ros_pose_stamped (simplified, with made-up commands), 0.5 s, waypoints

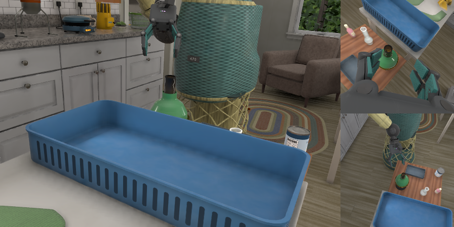R 660 103 309, 57 30 -77, 46 -89 0, 82. Camera 1442 584 441, -82 -46 -35, -50 86 5
pose: {position: {x: 0.6602, y: 0.1030, z: 0.3090}, orientation: {x: -0.913, y: -0.222, z: -0.331, w: 0.082}}
gripper: {position: 0.0817}

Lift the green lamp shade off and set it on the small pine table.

pose: {position: {x: 0.6815, y: 0.1551, z: 0.2833}, orientation: {x: -0.909, y: -0.255, z: -0.318, w: 0.090}}
